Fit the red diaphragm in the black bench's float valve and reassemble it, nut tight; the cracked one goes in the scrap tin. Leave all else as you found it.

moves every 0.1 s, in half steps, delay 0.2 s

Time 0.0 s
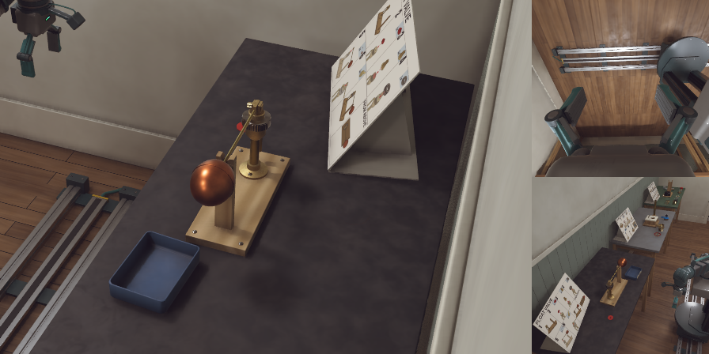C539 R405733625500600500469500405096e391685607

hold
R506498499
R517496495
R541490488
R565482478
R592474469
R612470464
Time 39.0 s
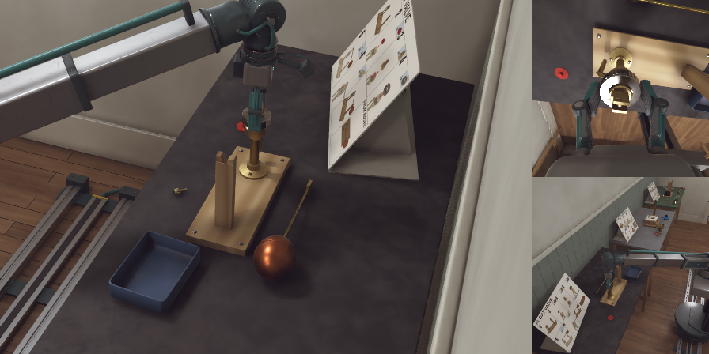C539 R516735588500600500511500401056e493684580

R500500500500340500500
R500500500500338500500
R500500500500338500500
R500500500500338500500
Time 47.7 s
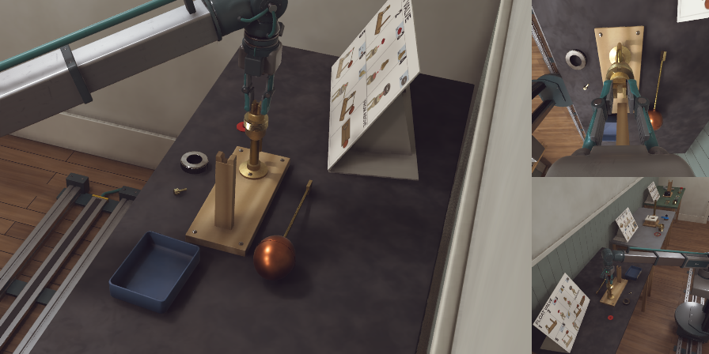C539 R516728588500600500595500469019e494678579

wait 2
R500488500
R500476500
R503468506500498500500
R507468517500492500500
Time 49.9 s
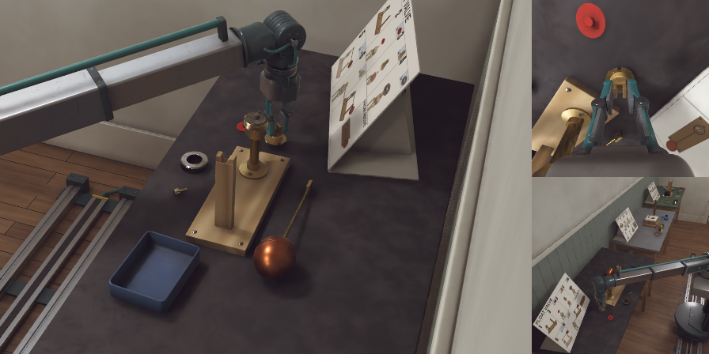C539 R528764618500600500589500545019e506710607

R500506500
hold
hold
R500500500500500500517
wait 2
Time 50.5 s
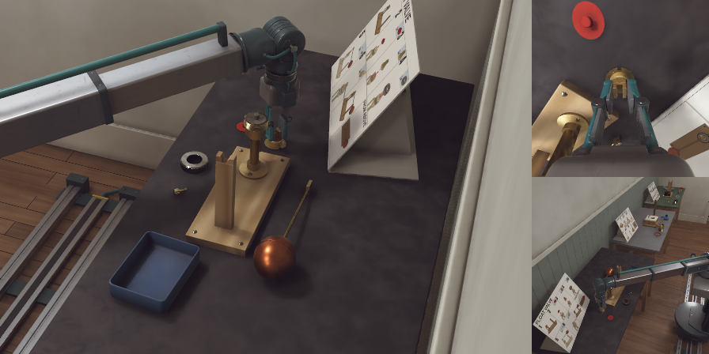C539 R528765618500600500589500545019e506711607

hold
hold
hold
R500494500
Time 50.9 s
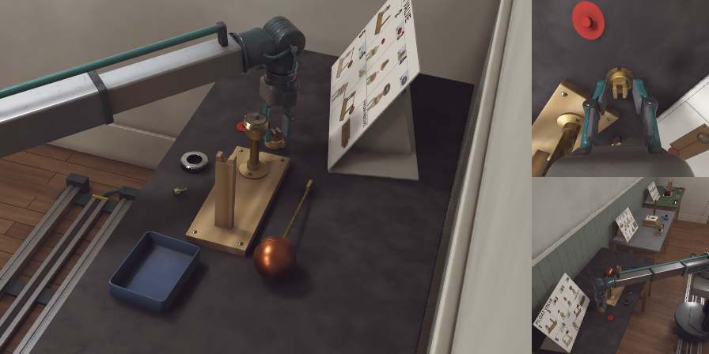C539 R528765618500600500589500545036e506711607

R500484500
R498464498500504500493
R497442496500512500500
R494422489500524500500
R490410477500536500500
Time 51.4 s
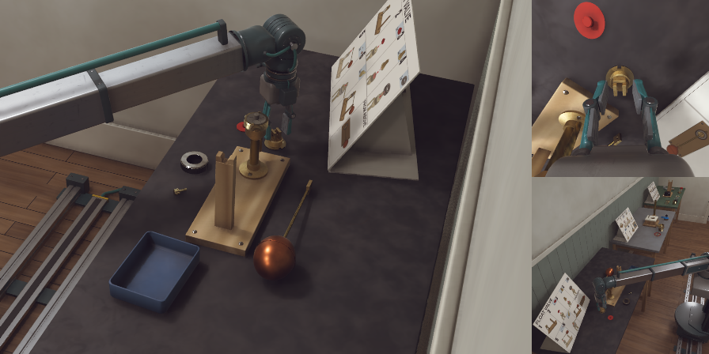C539 R528762618500600500590500544036e506707607

R486406464500544500500
R480406450500548500500
R476412439500550500500
R473416431500550500500
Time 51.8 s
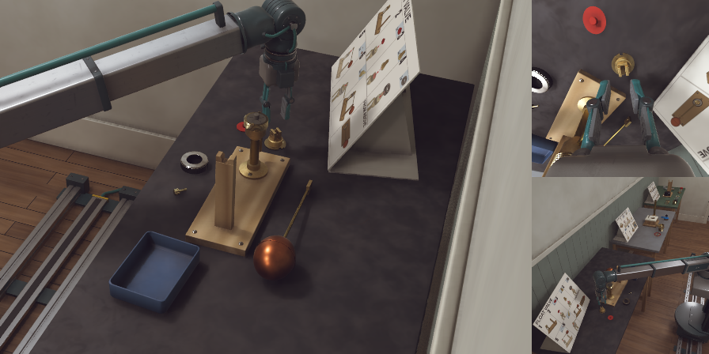C539 R526746613500600500597500523029e504694603

R470422426500550500500
R468428422500550500500
R467436418500548500500
R467446418500546502500
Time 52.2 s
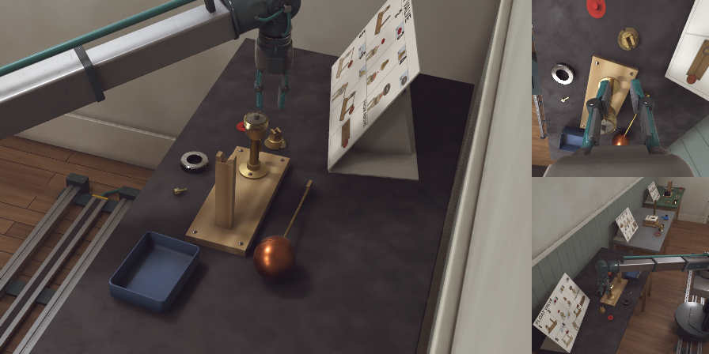C539 R523735603500600500600500499029e499683592

R471462432500538500500
R480482448500528500500
R487506468498518500500
R494526485
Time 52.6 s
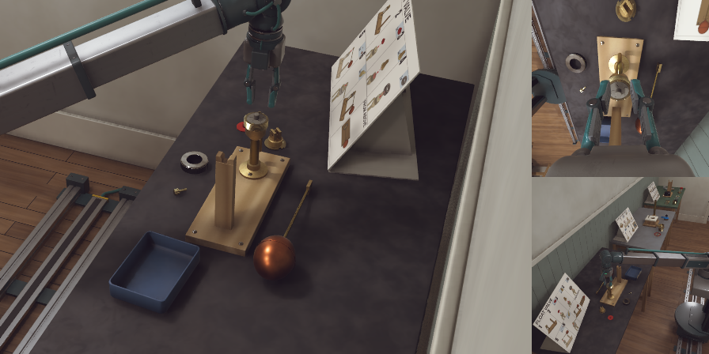C539 R517726591500600500597500474029e495676581

R497534492
R500532498
R500524500
R500514500
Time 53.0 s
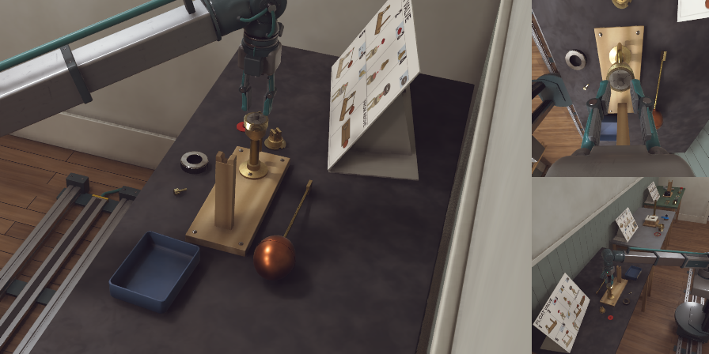C539 R516730588500600500595500469029e494680580

R500508500
hold
R500502500500500500479
hold
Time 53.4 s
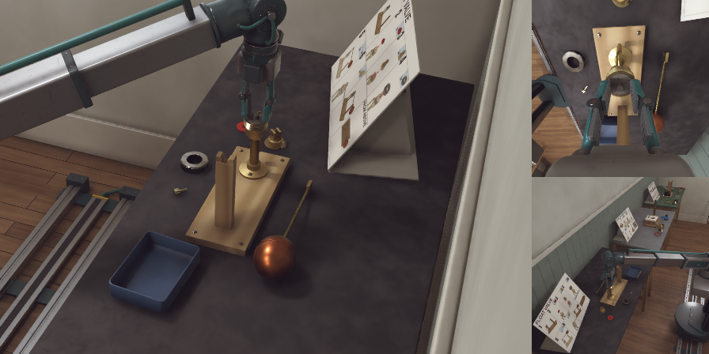C539 R516732588500600499595500469029e494682580

hold
hold
hold
hold
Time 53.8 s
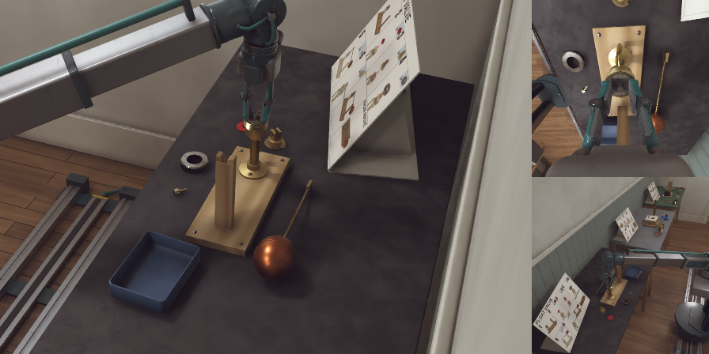C539 R516732588500600499595500469014e494682580

hold
R500500500500500500497
hold
hold
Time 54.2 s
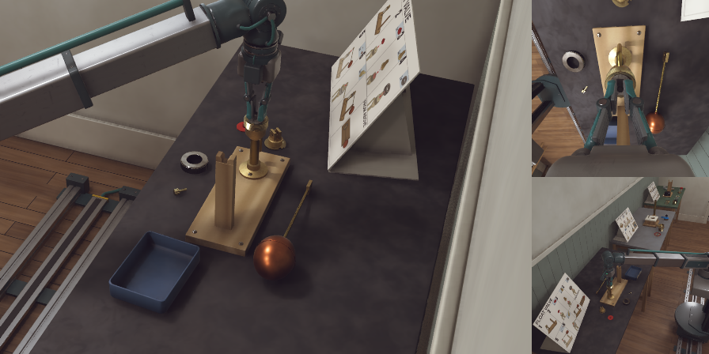C539 R516732588500600499595500469008e494682580

hold
hold
R500488500
R500474498
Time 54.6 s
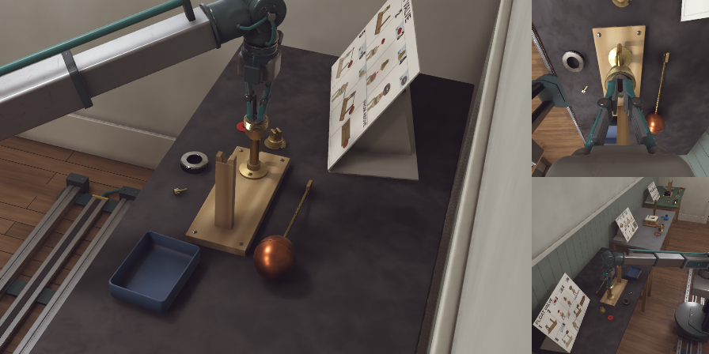C539 R516732588500600499595500469007e494682580

R494454489
R484440472
R469428446
R456422422
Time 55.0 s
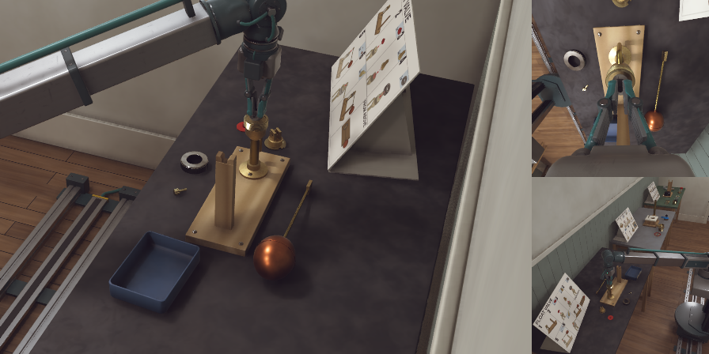C539 R515727587500600499595500469007e493677579

R442428400
R434442387
R428464378
R426484374
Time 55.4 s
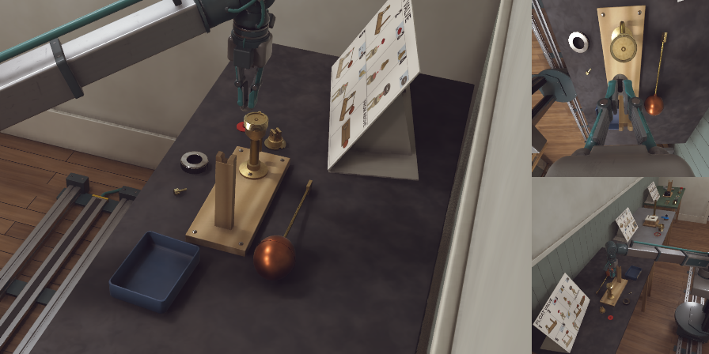C539 R509716575500600500595500469007e485667566

R424508372
R426528376
R429546380
R431560383
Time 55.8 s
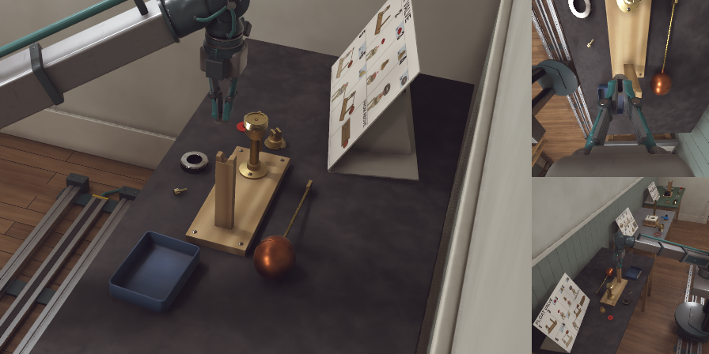C539 R496715552500600500595500469007e473667547

R434576389
R439586394
R442598402
R447604407
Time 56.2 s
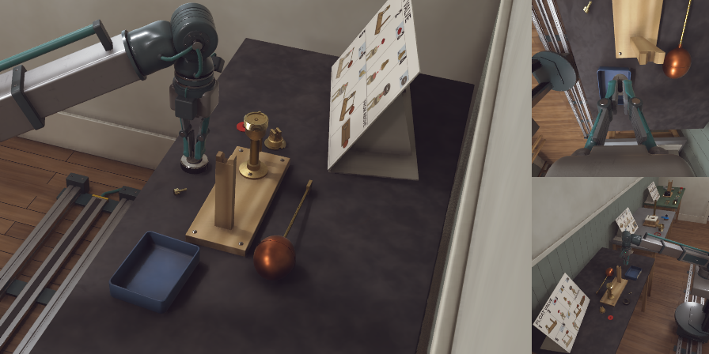C539 R485726534500600500595500469007e462678531

R451610417
R456612424
R464602441
R473586456
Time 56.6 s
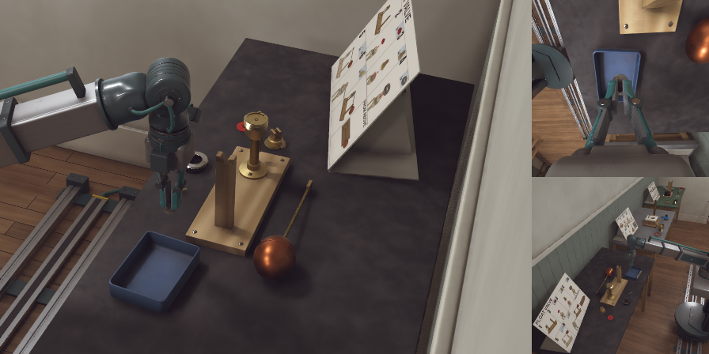C539 R477743520500600500595500469007e453693519

R484562472
R492542485
hold
R498510498
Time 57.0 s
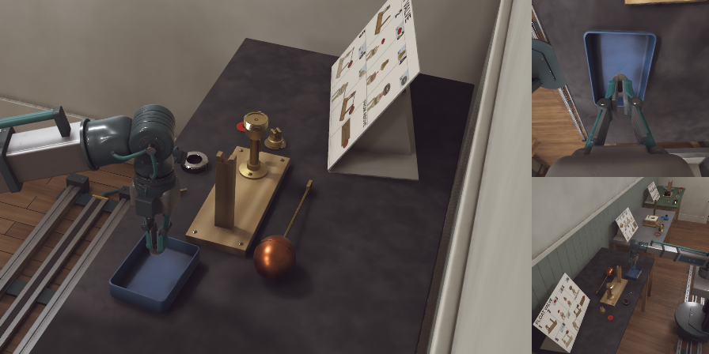C539 R473755514500600500595500469007e449703514

hold
hold
R500500500
hold
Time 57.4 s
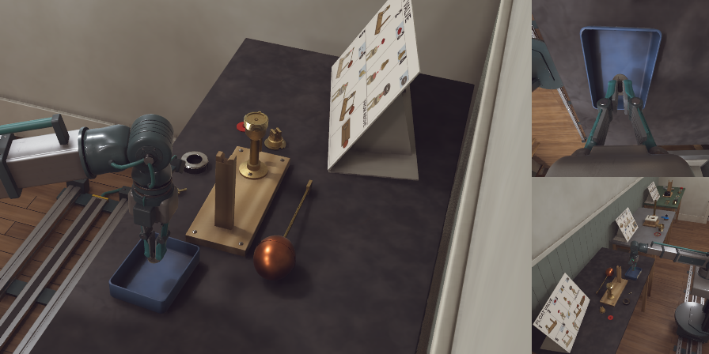C539 R473756514500600500595500469007e449704514

R500504500
R500512500
R500528500
R500546500
R500554500
R500552500
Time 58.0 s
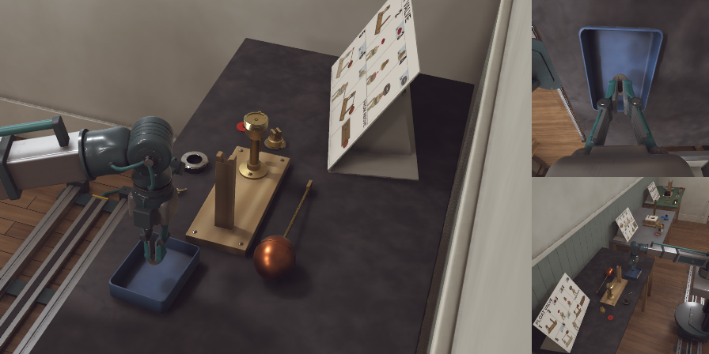C539 R473758514500600499595500469007e449707514

R500540500
R500528500
R500518500
R500512500
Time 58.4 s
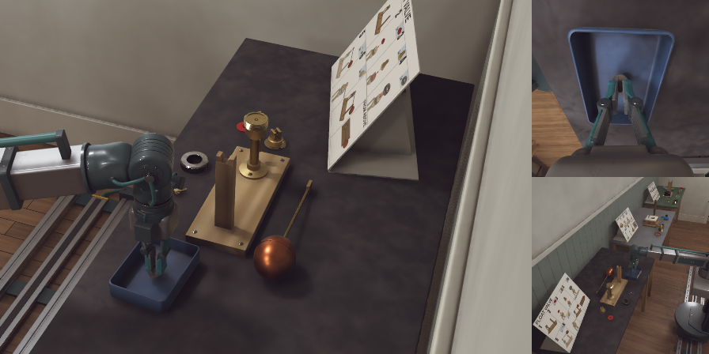C539 R473766514500600500595500469007e448714514

hold
R500504500
hold
hold
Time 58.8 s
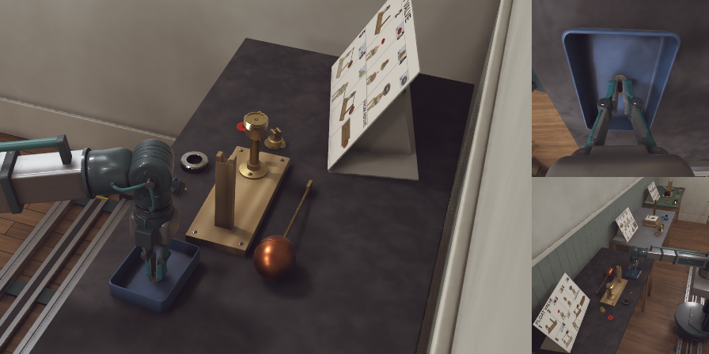C539 R473768514500600500595500469007e448715514

hold
R500502500500500500522
hold
hold
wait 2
